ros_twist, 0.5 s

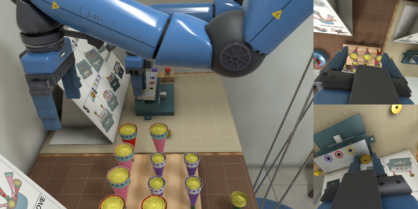R 521 -165 876, 1 0 -100, 10 100 0, 35. L 595 187 1039, 0 0 -100, 0 -100 0, 94. Base. Camera 343 629 1343, 13 -83 -55, -99 -12 -5

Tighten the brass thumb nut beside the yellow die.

right_twist: {linear: {x: 0.001, y: -0.001, z: 0.000}, angular: {x: 0.01, y: 0.02, z: -0.40}}
right_gripper: {position: 0.000}
left_twist: {linear: {x: 0.000, y: 0.000, z: 0.000}, angular: {x: 0.00, y: 0.00, z: 0.00}}
left_gripper: {position: 0.094}
cmd_vel: {linear: {x: 0.000, y: 0.000}, angular: {z: 0.000}}
